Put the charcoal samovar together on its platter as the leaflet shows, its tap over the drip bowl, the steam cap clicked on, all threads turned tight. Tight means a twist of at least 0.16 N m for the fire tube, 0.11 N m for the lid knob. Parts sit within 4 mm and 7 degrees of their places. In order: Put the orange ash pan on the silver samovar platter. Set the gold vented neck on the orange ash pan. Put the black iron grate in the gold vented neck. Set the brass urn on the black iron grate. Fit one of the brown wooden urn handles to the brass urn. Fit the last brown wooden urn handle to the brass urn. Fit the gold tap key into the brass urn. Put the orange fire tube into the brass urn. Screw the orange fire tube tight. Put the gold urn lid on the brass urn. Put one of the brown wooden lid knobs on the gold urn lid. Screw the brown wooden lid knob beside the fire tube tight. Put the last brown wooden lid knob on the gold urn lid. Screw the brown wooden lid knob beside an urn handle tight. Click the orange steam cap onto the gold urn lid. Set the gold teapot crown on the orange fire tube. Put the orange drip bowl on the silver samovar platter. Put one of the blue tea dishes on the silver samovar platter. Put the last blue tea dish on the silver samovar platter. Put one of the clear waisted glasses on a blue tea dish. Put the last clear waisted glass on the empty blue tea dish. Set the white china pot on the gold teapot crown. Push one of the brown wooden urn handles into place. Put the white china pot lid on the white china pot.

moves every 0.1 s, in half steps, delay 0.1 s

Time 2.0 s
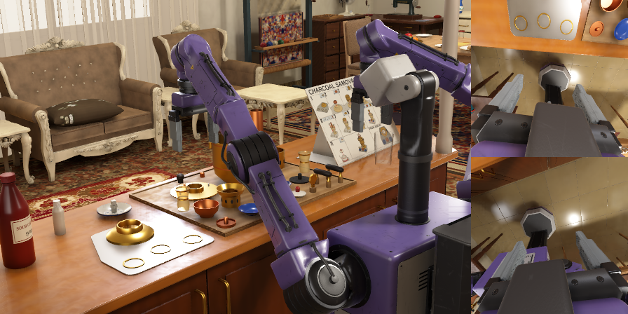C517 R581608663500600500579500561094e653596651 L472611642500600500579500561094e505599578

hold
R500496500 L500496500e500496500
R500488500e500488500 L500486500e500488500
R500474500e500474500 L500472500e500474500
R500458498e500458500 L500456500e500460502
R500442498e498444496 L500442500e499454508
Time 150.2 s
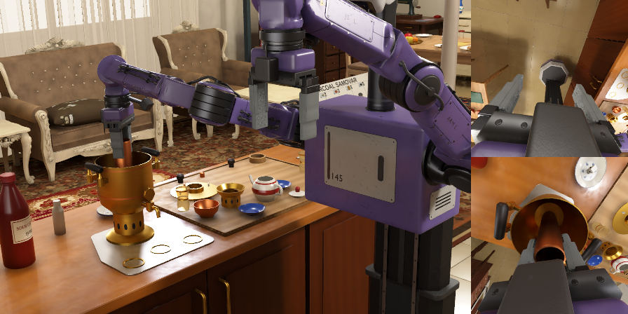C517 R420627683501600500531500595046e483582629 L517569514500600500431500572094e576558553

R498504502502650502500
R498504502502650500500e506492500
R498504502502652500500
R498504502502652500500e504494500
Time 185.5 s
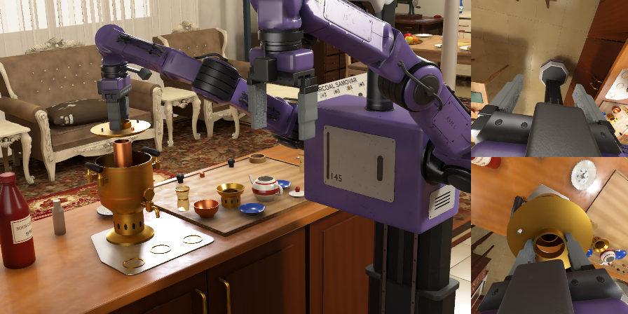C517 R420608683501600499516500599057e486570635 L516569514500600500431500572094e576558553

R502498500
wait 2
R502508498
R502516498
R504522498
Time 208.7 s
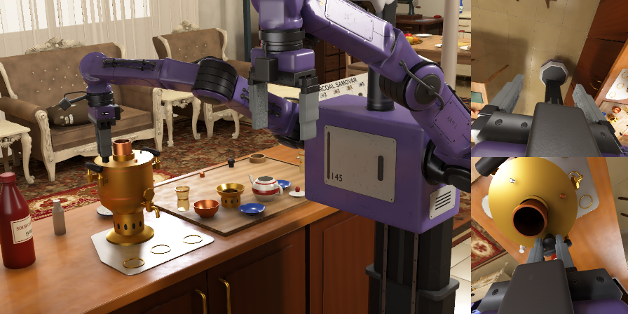C517 R410623673500600500541500409024e485571635 L517569514500600500431500572094e577558553

hold
hold
hold
R500500500500500500500
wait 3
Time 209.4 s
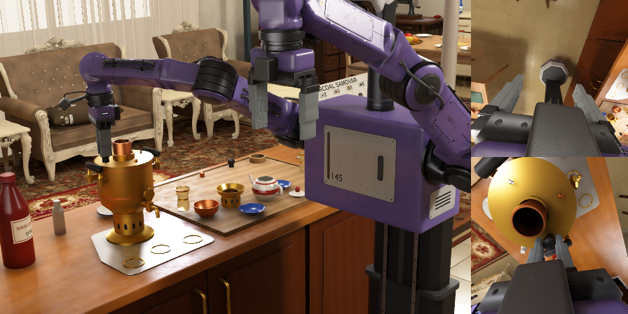C517 R410623673500600500539500408024e485571635 L517569514500600500431500572094e577558553

R500500500500500500510
R500500500500500500508
hold
hold
R500500500500482500500
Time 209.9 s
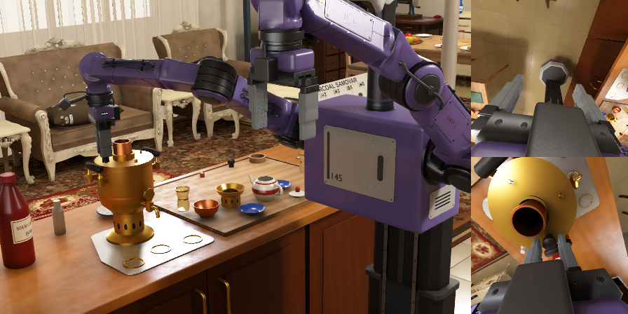C517 R410623673500600500539500408032e485571635 L516569514500600500431500572094e577558553

R500500500500440500500
R500500502500398500500e498502500
R502500502500368500500
R502500502498354500500e498504498
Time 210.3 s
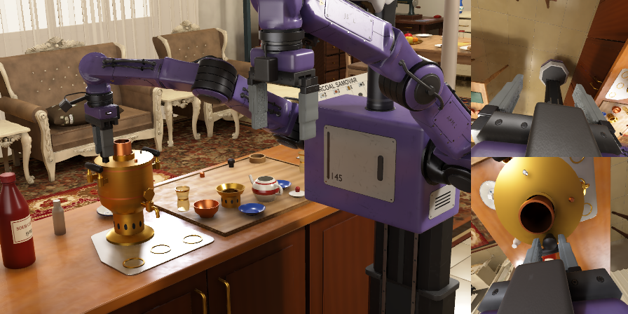C517 R410623673500600500566500425032e485570635 L517569514500600500431500572094e577558553

R502500500498350500500
R500498500498350500500e498504498
R500500500500350500500
R500500500500350500500e498504498
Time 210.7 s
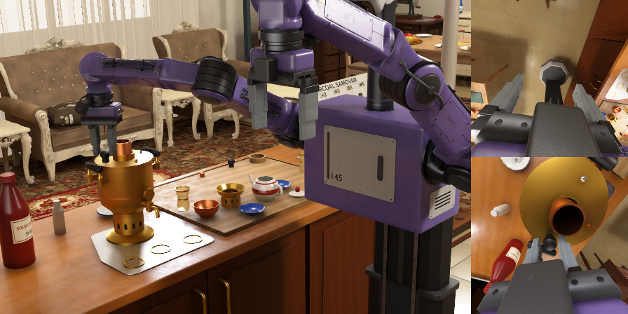C517 R410623673500600500600499494032e485571635 L516569514500600500431500572094e577558553

R500500500500350500500
R500500500498350500500e498504500
R500498500498350500500
R500500500498350500500e498506498
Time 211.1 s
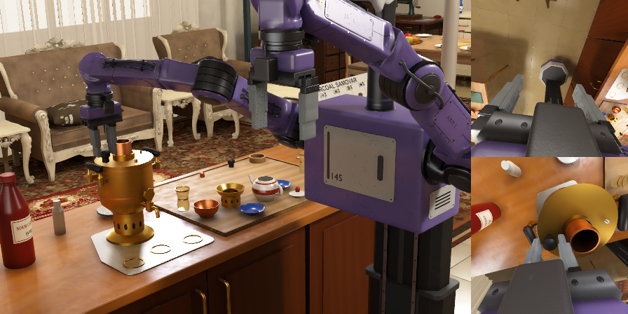C517 R410623673501600500574500568032e485571635 L516569514500600500431500572094e577558553

R500500500500350500500
R502500500500350500500e498506496
R502500500500348500500
R502498500500348500500e498504496
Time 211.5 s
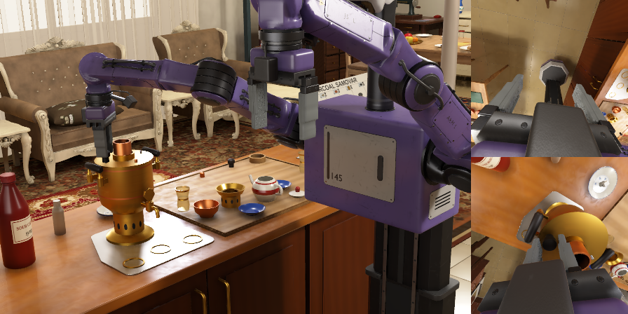C517 R410623673501600500503500600032e484571635 L516569514500600500431500572094e577558553

R500500500498350500500
R500500500498350500500e498506498
R500500500498350500500
R500500500500350500500e500508496
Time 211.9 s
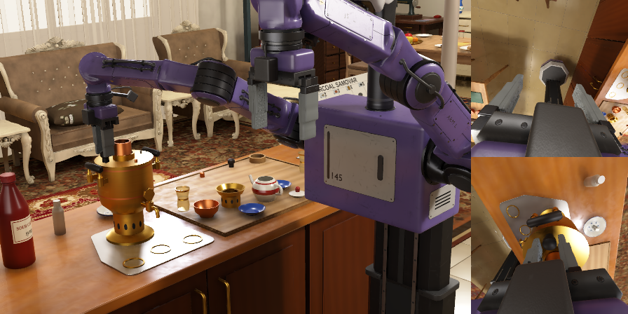C517 R410623673501600500430501571032e484572635 L517569514500600500431500572094e577557554

R500500500500350500500
R500500500500350500500e498508494
R500500500498350500500
R500500500498350500500e498510494
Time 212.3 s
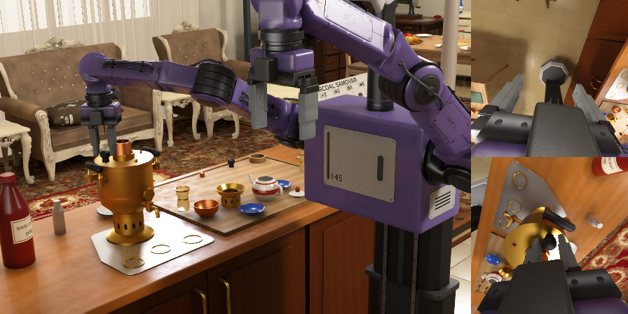C517 R410623673501600500400501499032e484572635 L516569514500600500431500572094e577558553

R500498500498350502500
R502498500498348502500e500508494
R502498500498348502500
R502500500500366500500
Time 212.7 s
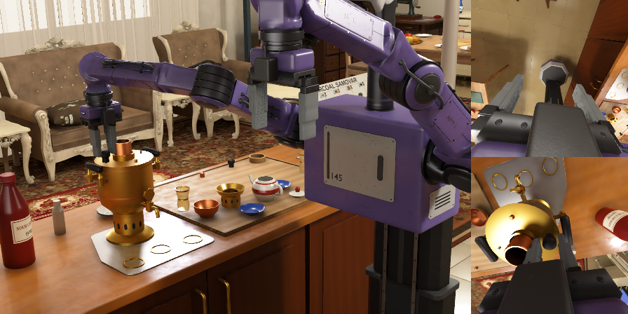C517 R410623673501600500431500427032e484573634 L516569514500600500431500572094e577558554

R500500500500408500500
hold
R500500500500482500500
R500500500500494500468
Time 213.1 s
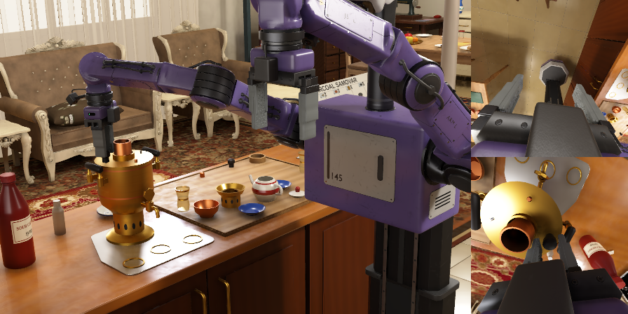C517 R410623673501600500474500403032e484573634 L516569514500600500431500572094e577558553

hold
hold
hold
R502500500500518500500e498506496
R502500500500558500500
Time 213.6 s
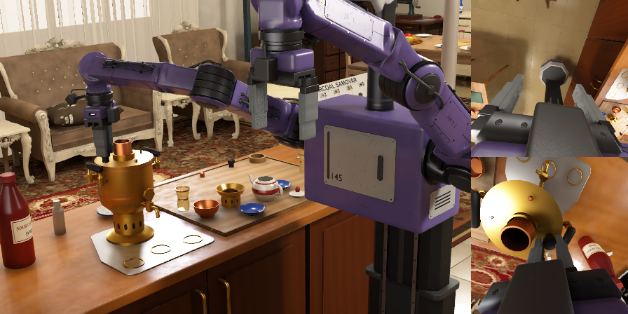C517 R410623673501600500476500403024e484573634 L516569514500600500431500572094e577558554

R502502500500602500500e500502498
R502502500500632500500
R500504500502644500500e500500502
R500504500502648500500
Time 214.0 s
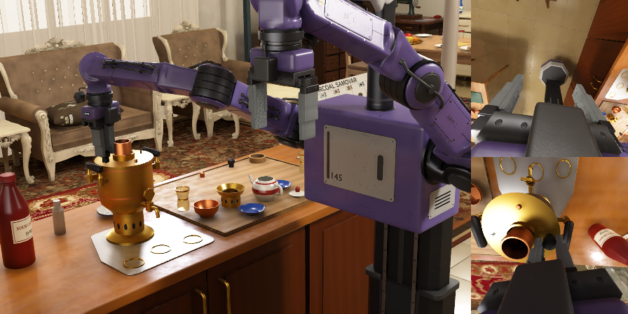C517 R410623673500600500439500420024e484573634 L516569514500600500431500572094e577557554

R500504500502650500500e500500500
R500504500500650500500
R500504500500650498500e500500500
R500504500500650498500
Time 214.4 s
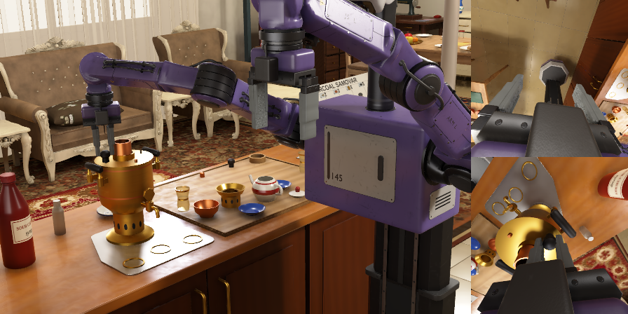C517 R410623673500600500401500487024e484573634 L517569514500600500431500572094e577558553

R500504500500652498500e500502500
R500504500502652498500
R500504500500650498500e500500500
R500504500500650498500
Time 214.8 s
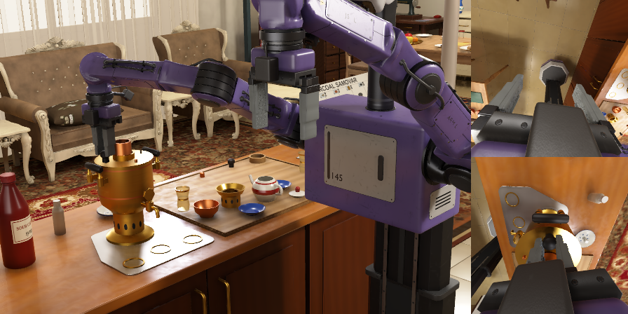C517 R410623673500600500422500563024e484572634 L517569514500600500431500572094e577558553

R500504500500650500500e500500500
R500504500500650500500
R500504500500650500500e500498502
R500504500500650498500e498500502
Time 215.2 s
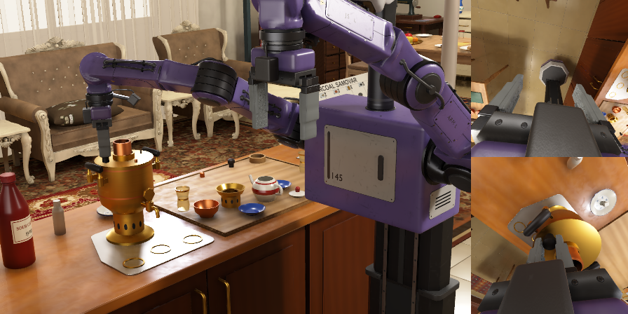C517 R410624673500600500491500600024e484572634 L517569514500600500431500572094e577558553

R500504500500652498500
R500504500500652498500e498502500
R500504500502652498500
R500504502502650500500e498502500
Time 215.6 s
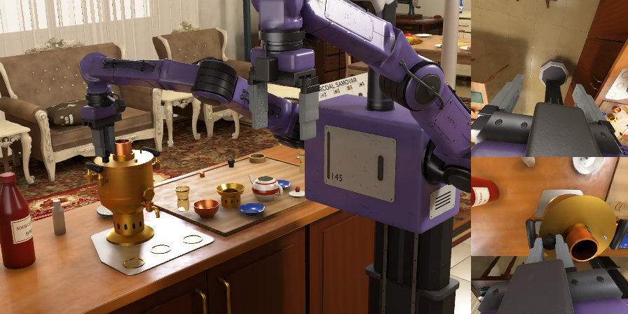C517 R410624673500600500565500576024e484571635 L517569514500600500431500572094e577558553

R500504502502650498500
R500504502502650500500e500500500
R500504502502650498500e498502500
R500504502502650498500
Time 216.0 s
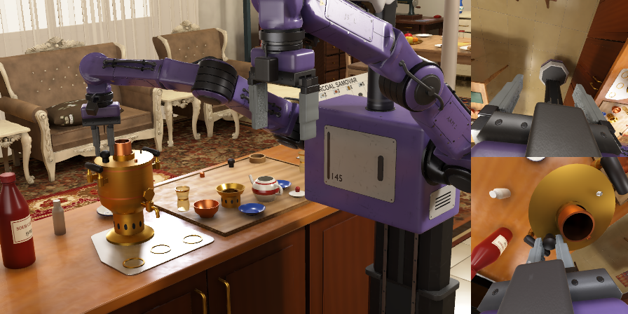C517 R410624673500600500600500506024e485571635 L517569514500600500431500572094e577558553

R500504502500650498500e498502500
R500504502500652500500
R500504502500634500500
R500504502500594500500e500502500
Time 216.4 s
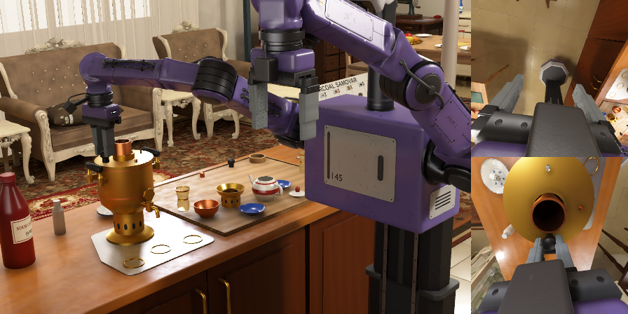C517 R410624673500600500574500432024e485571635 L517569514500600500431500572094e577558554

hold
hold
hold
hold
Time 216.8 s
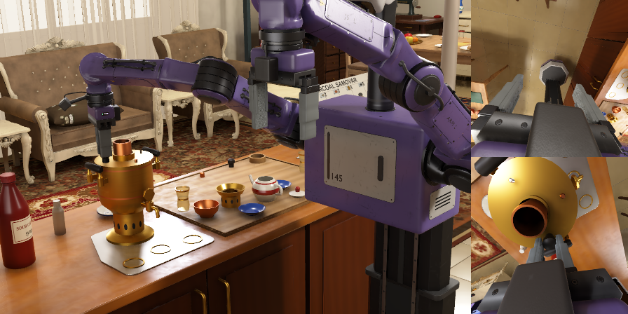C517 R410624673500600500541500409024e485571635 L517569514500600500431500572094e576558553

R500500500
hold
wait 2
R500500502500500500510
R500500502500500500508
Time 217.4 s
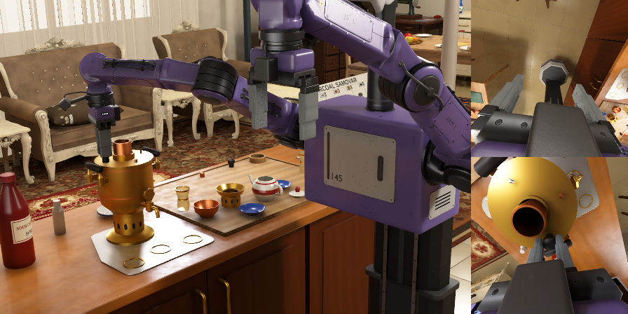C517 R410624673500600500540500409024e485571635 L516569514500600500431500572094e576558553

hold
R500500500500472500500
R502500500500428500500e500502498
R502500500500388500500
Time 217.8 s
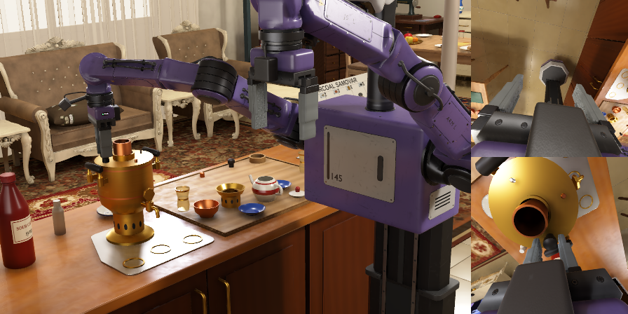C517 R410624673500600500545500411032e485571635 L516569514500600500431500572094e576558553

R502500500500362500500e498502498
R500500500500354500500
R500498500500350500500e498502500
R500500500500350500500
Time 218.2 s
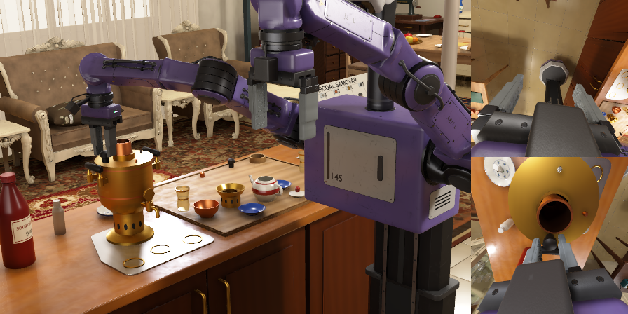C517 R410624673500600500592500461032e485571635 L516569514500600500431500572094e577558553

R500498500498350500500e498504500
R500500500498350500500
R500500500498350500500e498504498
R500500500500350500500
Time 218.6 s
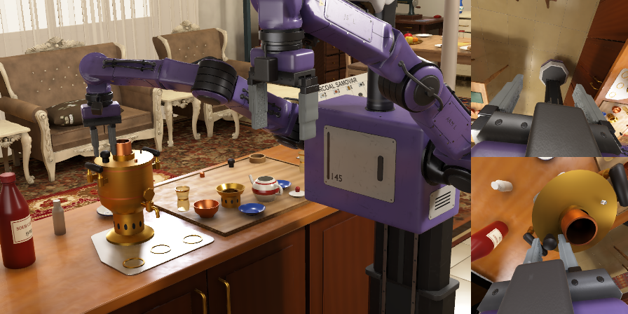C517 R410624673500600500592500539032e485571635 L516569514500600500431500572094e576558553

R502500500500350500500e500504498
R502500500500350500500
R502500500500350500500e498504498
R500498500500350500500
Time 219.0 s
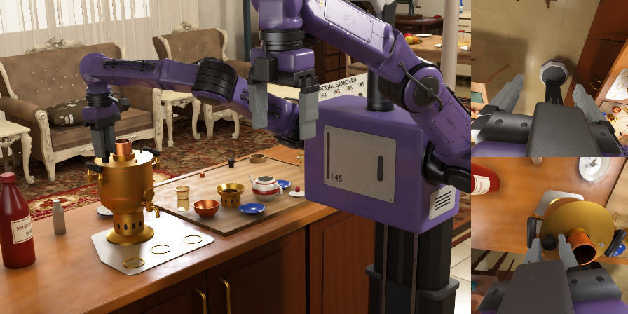C517 R410624673501600500536500593032e485571635 L517569514500600500431500572094e576558553

R500500500500350500500e498506496
R500500500498350500500
R500500500498350500500e498506498
R500498500498352500500
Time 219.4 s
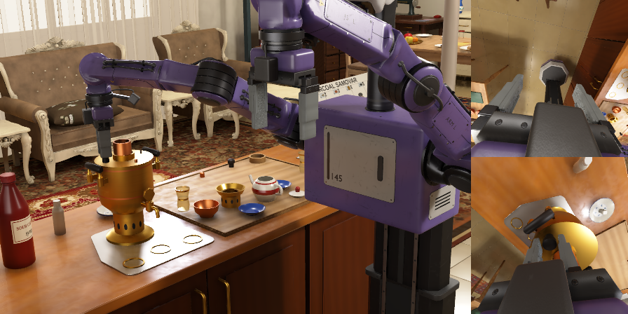C517 R410624673501600500458500591032e484572635 L517569514500600500431500572094e576558553

R500498500500352500500e498506496
R500500500500350500500
R502500500500350500500e498506496
R500500500498350500500
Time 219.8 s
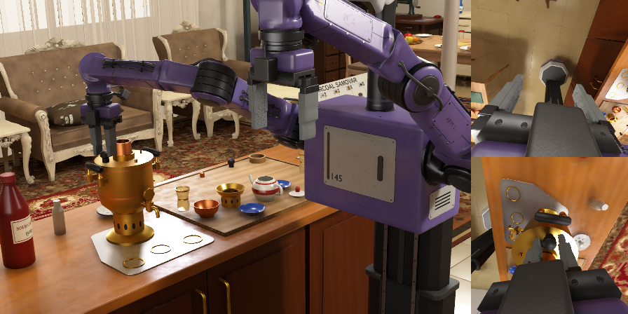C517 R410624673501600500406501533032e484572635 L516569514500600500431500572094e576558553

R502500500498350500500e498506496
R500500500498350500500
R500500500500350502500e500508494
R500500500500350502500
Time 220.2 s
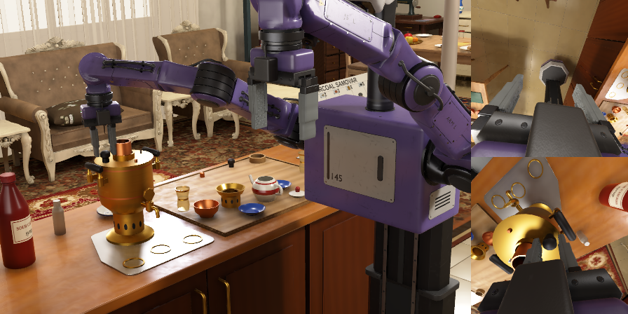C517 R410624673501600500410501455032e484572635 L516569514500600500431500572094e576558553

R500500500500350502500e500508494
R500500500500378500500
R500500500500420500500
hold
